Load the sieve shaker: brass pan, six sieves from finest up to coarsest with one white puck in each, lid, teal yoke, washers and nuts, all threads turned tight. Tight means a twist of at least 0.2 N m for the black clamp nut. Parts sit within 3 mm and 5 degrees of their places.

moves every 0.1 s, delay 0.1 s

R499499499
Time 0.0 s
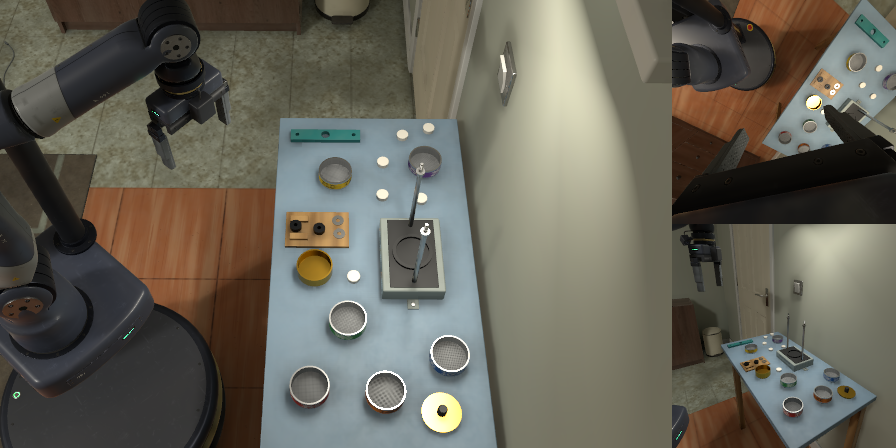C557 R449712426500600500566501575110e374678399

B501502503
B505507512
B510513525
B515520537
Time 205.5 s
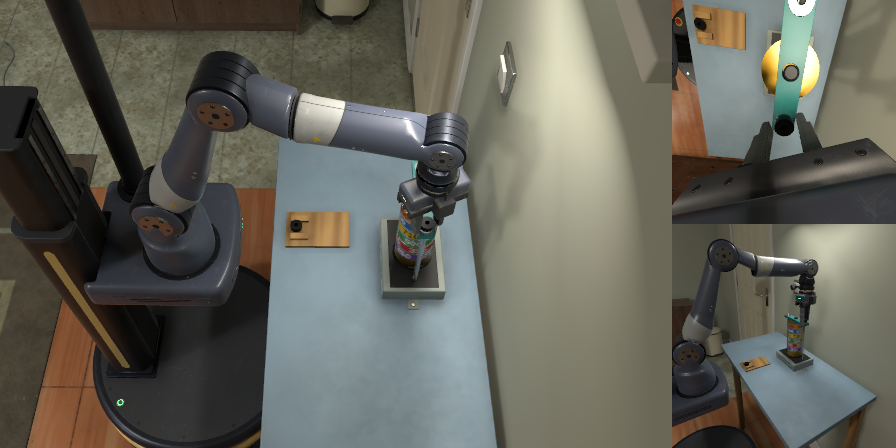C557 R545755414500600500592500539036e463687430

R494485504500494500500
R490490508500491500500
R486494512500486500500
R484497515500483500500
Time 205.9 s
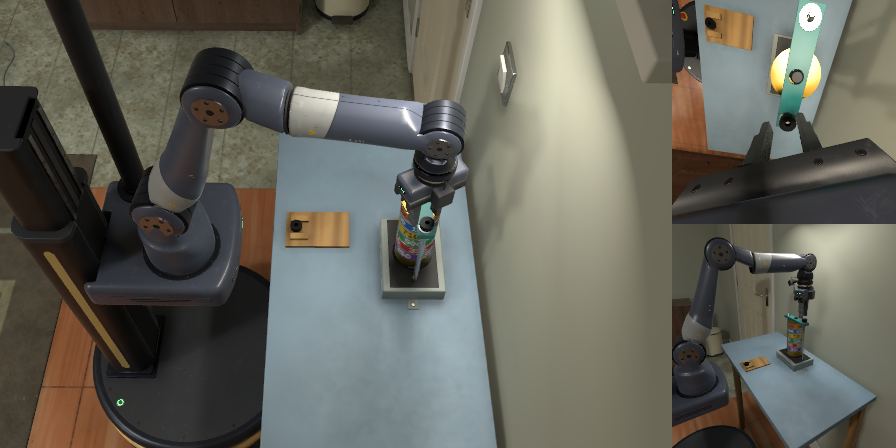C557 R542749417500600500587500549036e458685432

R482499516500481500500
R482500516500481500500
R482500515500482500500
R483500515500482500500
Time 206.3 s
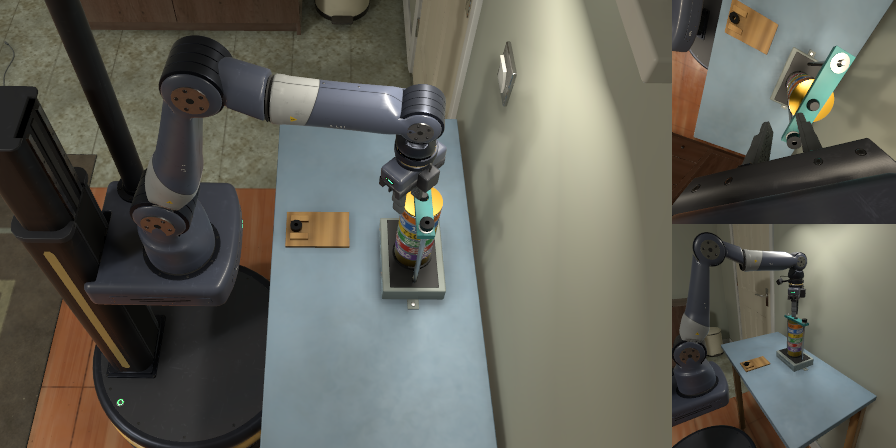C557 R534749424500600500569500572036e450682435

R483502514500481500500
R483505513500481500500
R483507512501481500500
R484509510501481500500
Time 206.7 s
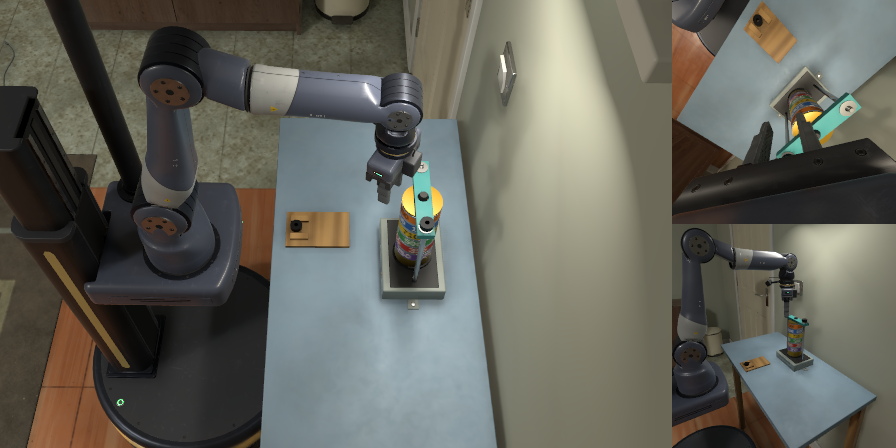C557 R527751430500600500546500589036e443680437

R485512509500482500500
R485514508500482500500
R485516507500482500500
R485517506500481500500
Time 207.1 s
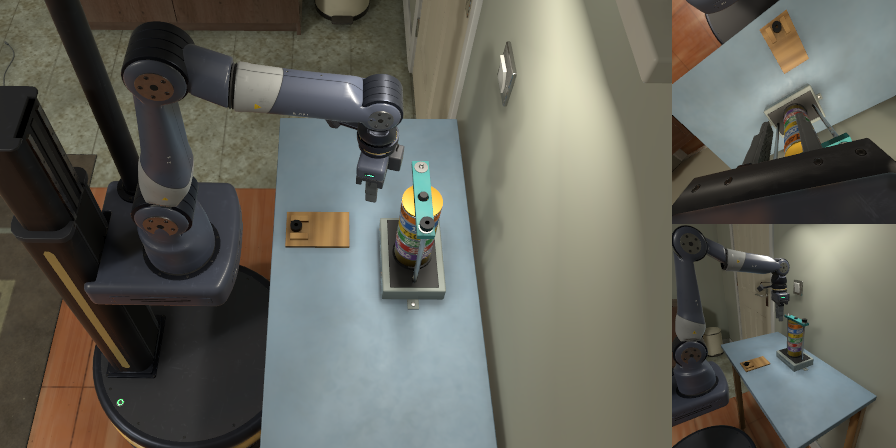C557 R520757434500600500519500598036e438679437

R485517506500481500500
R485516507500482500500
R485516507500482500500
R486517506500481500500
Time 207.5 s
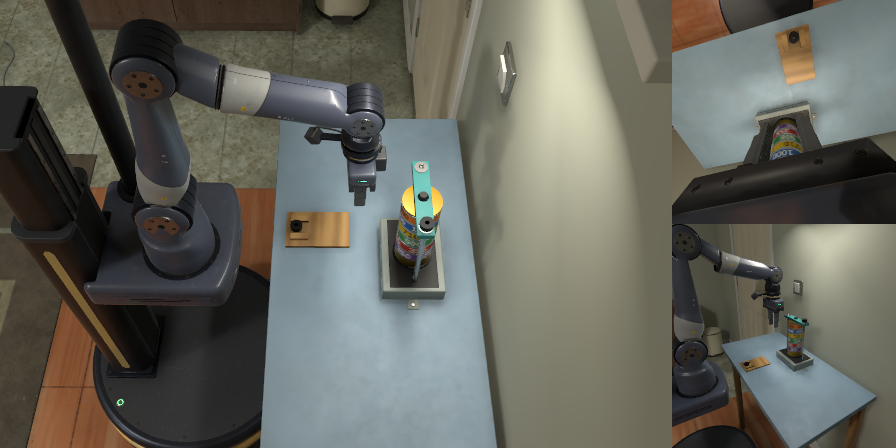C557 R514765438501600500489500599036e434678438

R486517506500481500500
R485517507500481500500
R485516507500482500500
R485517506500481500500
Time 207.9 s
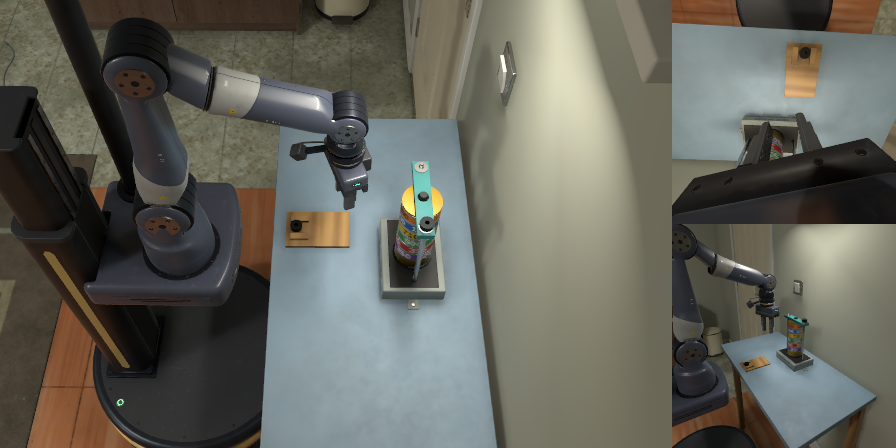C557 R507772441500600500461500592036e431678438

R486517506500482500500
R485517506500482500500
R485517507500481500500
R485517507500481500500
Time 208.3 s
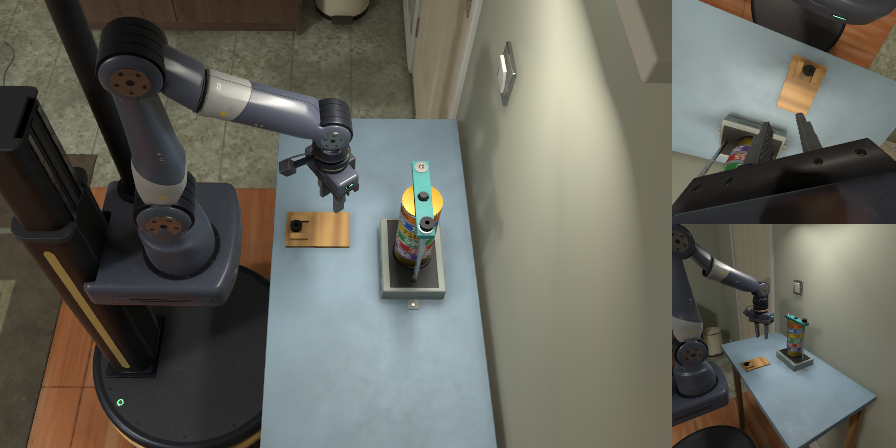C557 R501780444500600500437500577036e429678438

R486517506500481500500
R486517506500481500500
R485517507500482501500
R485517507500481500500
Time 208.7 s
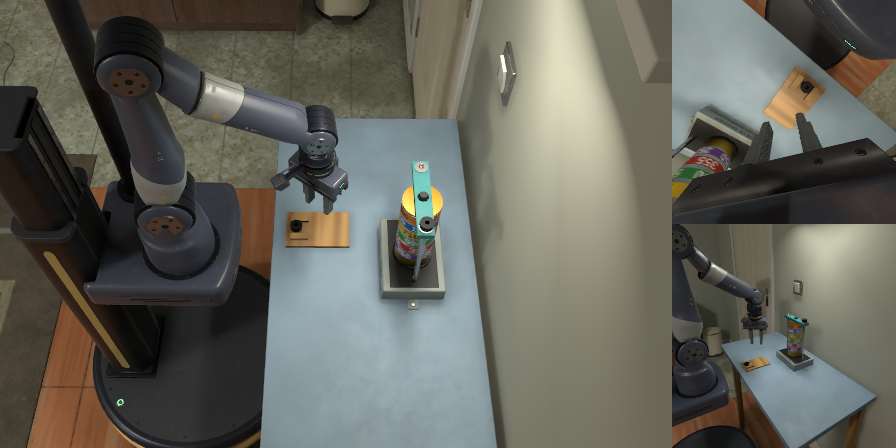C557 R495788447500600500417500556036e429678438

R486517506500481500500
R485517506500481500500
R486517507500482500500
R486517507500482500500
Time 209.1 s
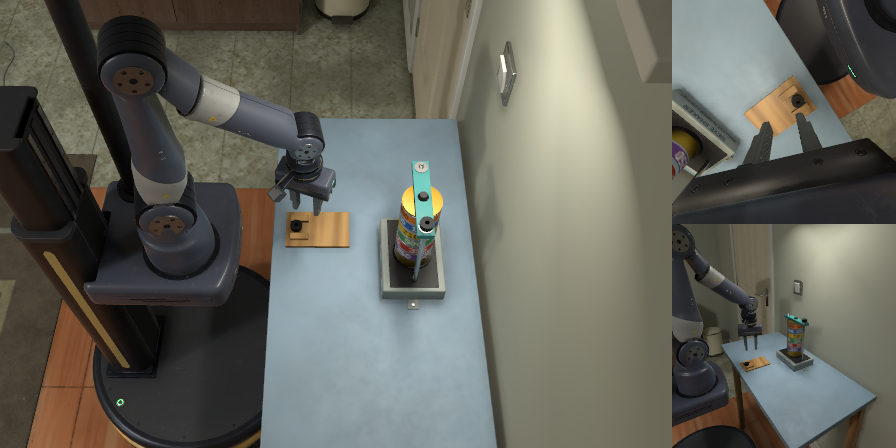C557 R488796450500600500404500530036e430678439

R487518505501484500500
R490519504501488500500
R494520502500493500500
R498518501500497500500
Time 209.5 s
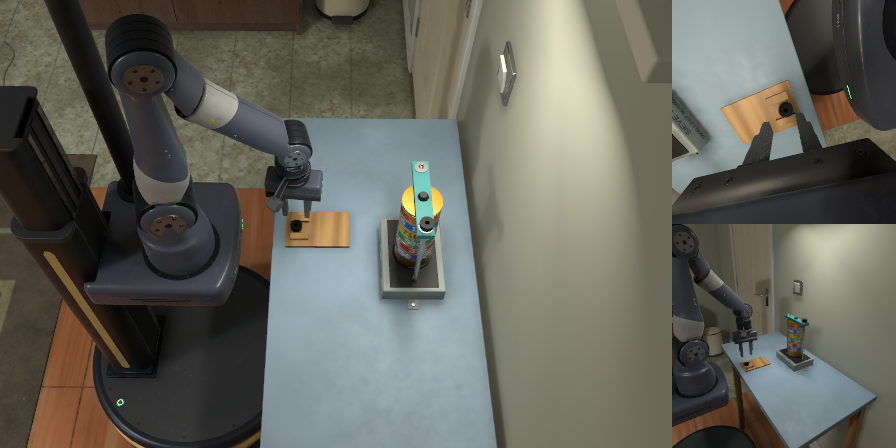C557 R484804452500600500400500508036e436678441

R499511500
hold
hold
hold
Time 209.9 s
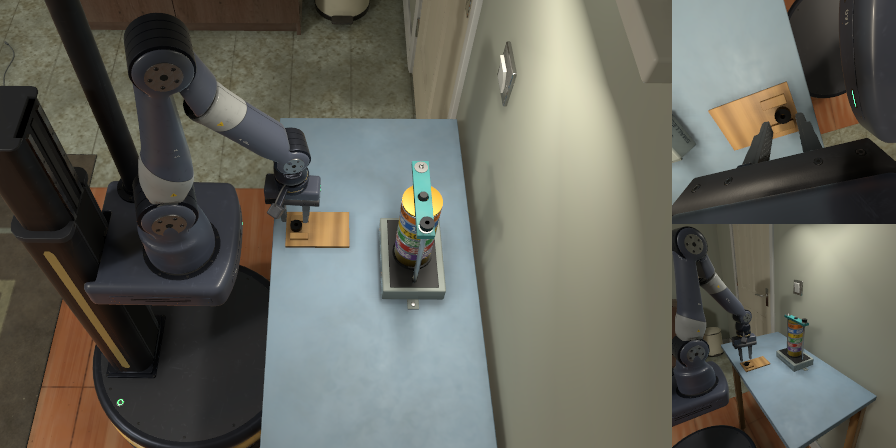C557 R483808452500600500400500507036e439679442

hold
R501500499
hold
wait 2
R500503499500498500500
